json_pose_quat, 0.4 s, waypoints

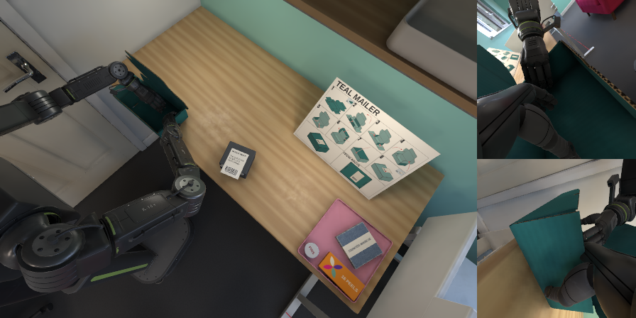R 558 19 823, 58 1 -81, 16 98 12, 12, tips 12 27 104, 18 52 105, 3 52 105, -10 50 102, -23 52 92. L 566 155 840, 11 -4 -99, 4 100 -4, 80, tips 13 10 102, 18 -84 105, 6 -81 106, -11 -86 102, -24 -85 88. Base. Camera 273 -484 1736, 29 18 -94, 53 -85 1
{"right": {"position": [0.558, 0.019, 0.823], "rotation": [0.304, 0.095, 0.947, 0.036], "gripper": 0.012, "thumb": [0.012, 0.027, 0.104], "index": [0.018, 0.052, 0.105], "middle": [0.003, 0.052, 0.105], "ring": [-0.010, 0.050, 0.102], "little": [-0.023, 0.052, 0.092]}, "left": {"position": [0.566, 0.155, 0.840], "rotation": [0.055, 0.017, 0.998, -0.020], "gripper": 0.080, "thumb": [0.013, 0.010, 0.102], "index": [0.018, -0.084, 0.105], "middle": [0.006, -0.081, 0.106], "ring": [-0.011, -0.086, 0.102], "little": [-0.024, -0.085, 0.088]}, "base": [0.000, 0.000, 0.000]}

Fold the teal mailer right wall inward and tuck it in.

{"right": {"position": [0.561, 0.017, 0.813], "rotation": [0.319, 0.091, 0.943, 0.034], "gripper": 0.010, "thumb": [0.013, 0.029, 0.104], "index": [0.018, 0.051, 0.105], "middle": [0.003, 0.051, 0.105], "little": [-0.023, 0.051, 0.092]}, "left": {"position": [0.559, 0.171, 0.877], "rotation": [0.027, -0.120, 0.992, -0.035], "gripper": 0.079, "thumb": [0.012, 0.006, 0.104], "index": [0.017, -0.084, 0.106], "middle": [0.003, -0.085, 0.105], "little": [-0.024, -0.085, 0.087]}}
